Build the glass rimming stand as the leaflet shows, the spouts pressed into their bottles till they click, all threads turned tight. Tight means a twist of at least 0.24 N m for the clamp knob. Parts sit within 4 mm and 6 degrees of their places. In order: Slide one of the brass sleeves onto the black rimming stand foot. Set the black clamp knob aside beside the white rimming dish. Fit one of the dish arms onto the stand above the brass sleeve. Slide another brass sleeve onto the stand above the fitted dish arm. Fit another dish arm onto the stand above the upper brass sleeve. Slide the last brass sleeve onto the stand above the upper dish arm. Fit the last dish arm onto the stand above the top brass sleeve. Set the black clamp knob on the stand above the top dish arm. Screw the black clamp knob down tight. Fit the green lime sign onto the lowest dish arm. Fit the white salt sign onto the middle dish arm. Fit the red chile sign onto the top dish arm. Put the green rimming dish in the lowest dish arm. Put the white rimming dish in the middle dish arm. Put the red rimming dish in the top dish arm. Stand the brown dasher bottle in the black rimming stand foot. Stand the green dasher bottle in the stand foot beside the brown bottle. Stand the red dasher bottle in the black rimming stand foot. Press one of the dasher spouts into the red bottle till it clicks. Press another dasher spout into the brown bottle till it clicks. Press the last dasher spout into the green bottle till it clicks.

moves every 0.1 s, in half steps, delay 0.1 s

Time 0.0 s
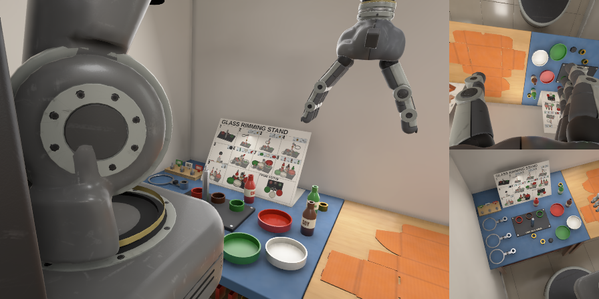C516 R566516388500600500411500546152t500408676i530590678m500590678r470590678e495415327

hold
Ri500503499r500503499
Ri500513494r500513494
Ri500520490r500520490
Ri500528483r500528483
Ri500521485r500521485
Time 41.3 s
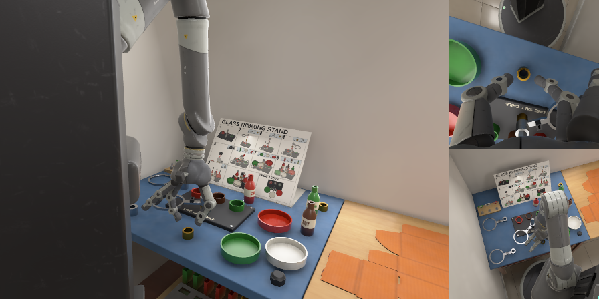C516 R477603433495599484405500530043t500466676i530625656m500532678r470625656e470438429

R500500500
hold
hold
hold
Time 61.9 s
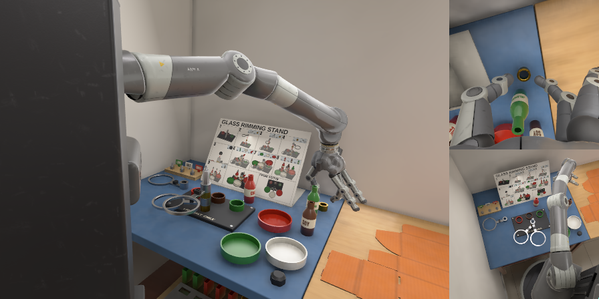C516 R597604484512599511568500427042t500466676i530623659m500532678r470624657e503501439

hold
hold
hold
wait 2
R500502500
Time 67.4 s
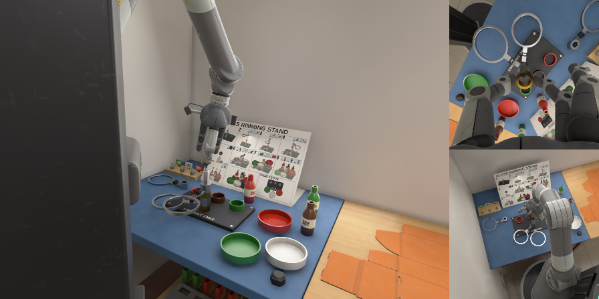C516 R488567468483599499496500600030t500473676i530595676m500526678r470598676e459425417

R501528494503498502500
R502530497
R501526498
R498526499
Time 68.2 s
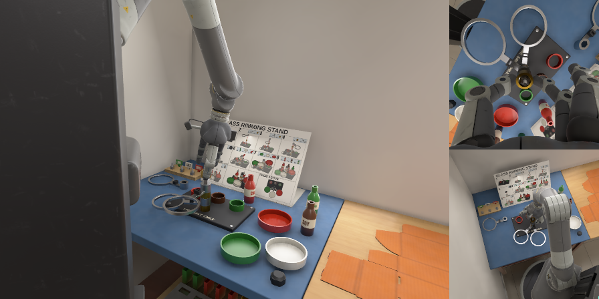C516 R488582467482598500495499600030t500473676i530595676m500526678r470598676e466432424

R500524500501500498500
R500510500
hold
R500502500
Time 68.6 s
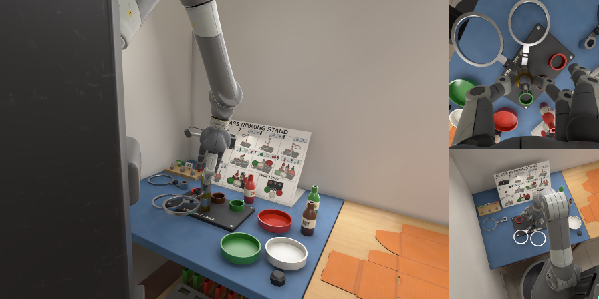C516 R488585467482598501495498600030t500473676i530595676m500526677r470598676e467434426

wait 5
Rt500504499m500493498
R500500500t500499500m500499500
Rt500498500m500501500
Rt500497500m500503500
Rt500497500m500504500
Rt500497500
Rt500497500i500511494r500510494
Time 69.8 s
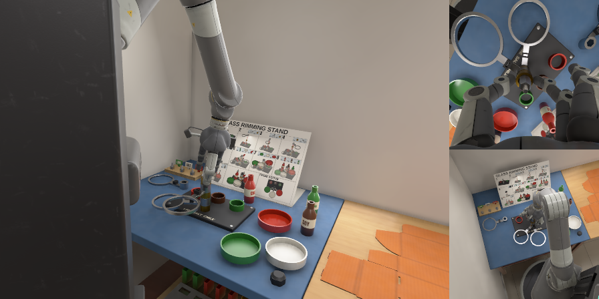C516 R488586467482598501495498600037t500469676i530595676m500530678r470598676e467434425

R498486499i500519490r500516490
R500466500t500498500i500520488r500516490
R500438500i500515489r500516489
R498416499i500510491m500501500r500512491
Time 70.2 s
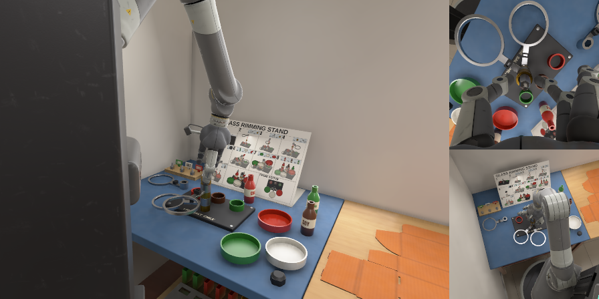C516 R488580467483598501495498600041t500467676i530614666m500531678r470613666e464430421

R494408510500492500500t500499500i500512490r500509493
R487414525499480497500
R478452545498466496500
R467504564499452495500i500502498r500501499
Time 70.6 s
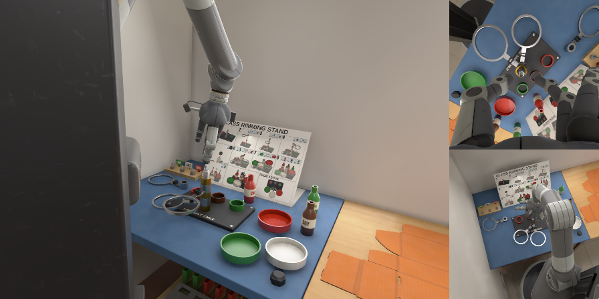C516 R486561471484599500485498599043t500466676i530624658m500532678r470624658e456424415

R462544575501444494500
R462558575501442494500
R462560573504442493500i500501499
R460562572506442494500
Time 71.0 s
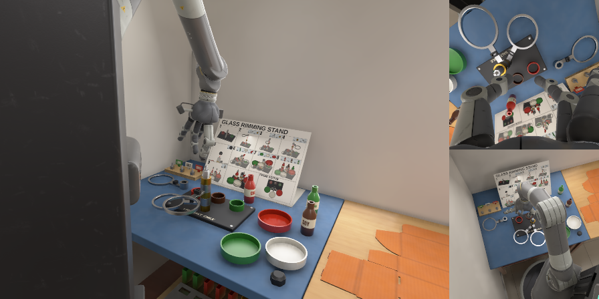C516 R478571487490599494445499583043t500466676i530624658m500532678r470623658e457433429

R463562571506444494500
R463562571507444492500
R463560571509444493500
R463560571509442496500
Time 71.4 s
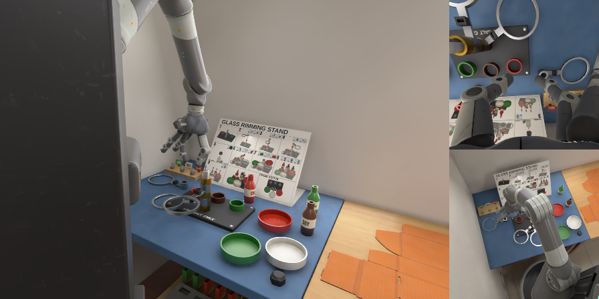C516 R470585503497600495414500552043t500466676i530625657m500532678r470623658e456444442

R467558564508448498500
R473554554508458498500
R480546537505472499500
R490538517504486498500
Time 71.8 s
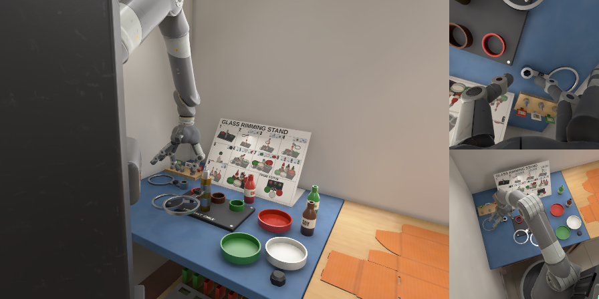C516 R463597516499600498402500518043t500466676i530625657m500532678r470623658e456456451

R497524505
Rr500502498
R501502498502500501500
R503500499
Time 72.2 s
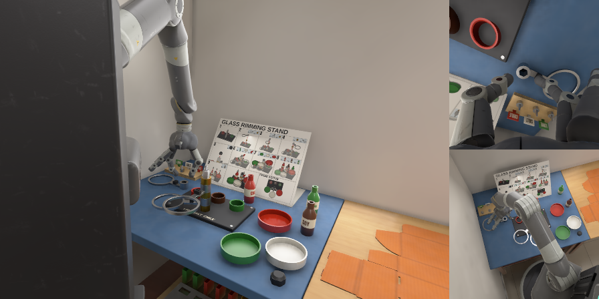C516 R462601517500600500401500514043t500466676i530625657m500532678r470623658e456458452

hold
hold
R498500499
hold
hold
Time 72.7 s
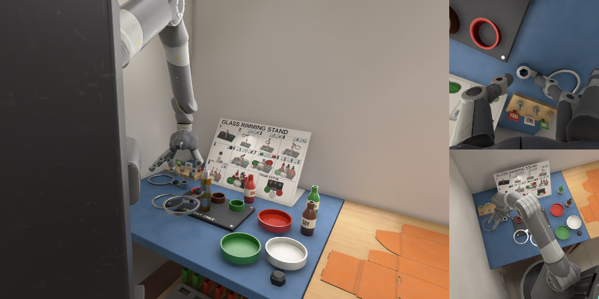C516 R462602517500600500401500514043t500466676i530625657m500532678r470623659e456458452

R500512500
R502526501
R502536501
R502538501
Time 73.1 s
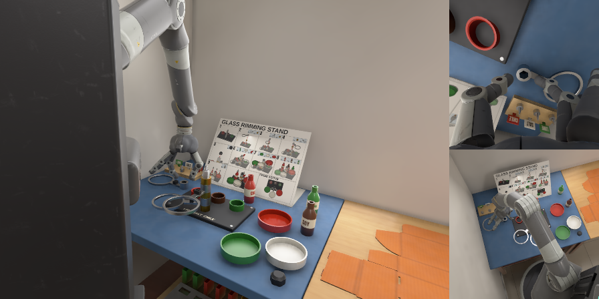C516 R462607517500600500401500514043t500466676i530625657m500532678r470623659e456461454

R503532499
R502522501t500504500m500497500r500502498
R500512500t500505500m500496500
Rt500505500m500496500
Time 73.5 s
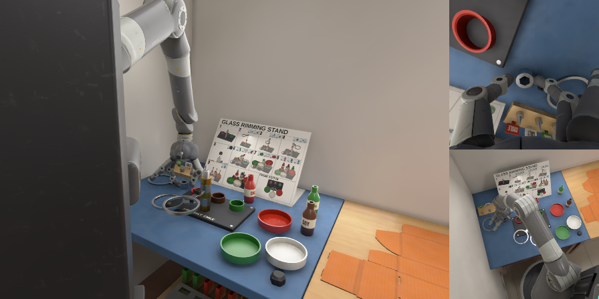C516 R463612517500600500401500514038t500468676i530625657m500529678r470622659e457465456

Rt500505500m500496500
Rt500505500m500496500
Rt500505500m500496500
Rt500505500m500501500
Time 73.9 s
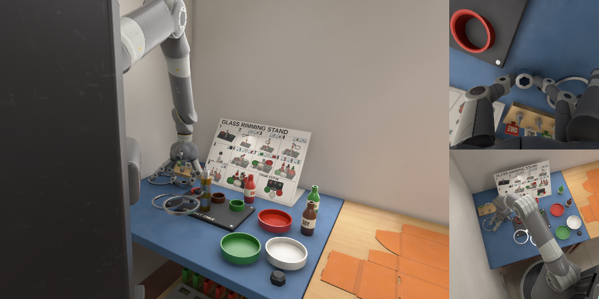C516 R462612517500600500401500514029t500474676i530625657m500527678r470622659e457465456

Rt500505499i500499501m500492498r500502498
Rt500515494i500494505m500476491r500499501
R500498500t500524489i500493506m500461481r500495504
R500478500500504500500t500526488i500493506m500459479r500492506
R500454500500510500500t500527488i500492506m500458479r500491506
R500436500500528500500i500492506r500492506e479454481
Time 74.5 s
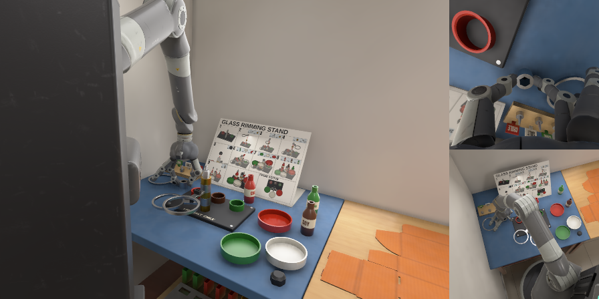C516 R462609517500600500401500516025t500477675i530618663m500524677r470615665e456462455

R500426500500546500500t500525489i500492506r500492505
R499424502500558500500i500492505r500492505
R501428498499562502500i500492505
R500428500502562501500i500494504r500494503
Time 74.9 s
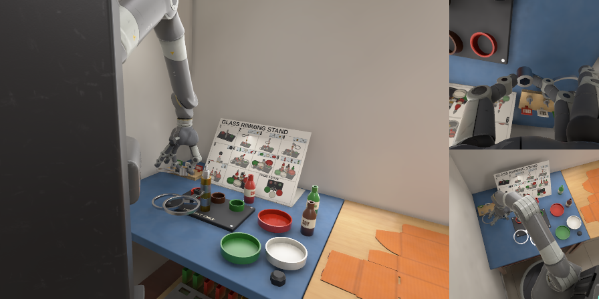C516 R462593517500600500414500551024t500477675i530607670m500524677r470605671e450451449

R500428500500562500500i500494503r500494503
R498428499499560502500
R500428500500560500500i500498501r500495502
R500428500500562500500i500496502r500495502
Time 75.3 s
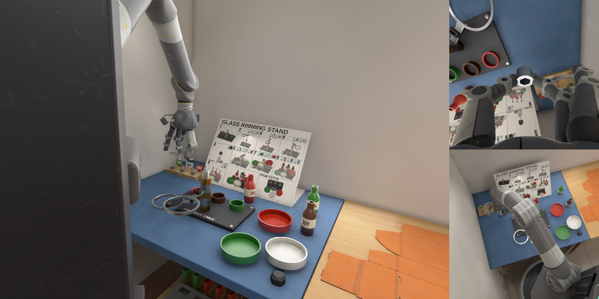C516 R462577517500600501448499585024t500477675i530600674m500524677r470599674e443442443

R500428500500562500500
R500428500500562500500
R500430500500560500500
R501432498500560500500
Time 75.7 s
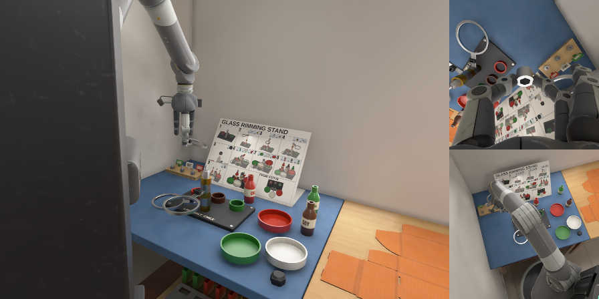C516 R463561517501600501494499600024t500477675i530597676m500524677r470595676e437435437

R503436495500562500500
R505450487500562500500
R510466478500560500500
R518484466500560500500
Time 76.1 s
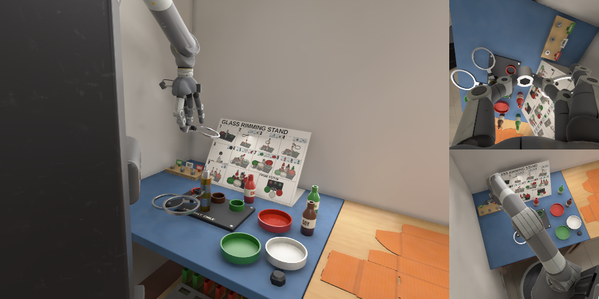C516 R463548515501600501541498591024t500477675i530597676m500524677r470595676e433431432

R522498455500562500500
R527512446499562497500
R530520441499560497500
R528522440500560500500
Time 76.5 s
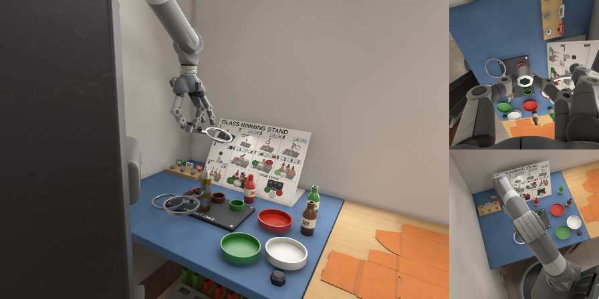C516 R469549504502600501579498562024t500477675i530597676m500524677r470595676e431428428

R529522438500562500500
R529522438499562497500
R528522440499560497500
R528522440498560499500
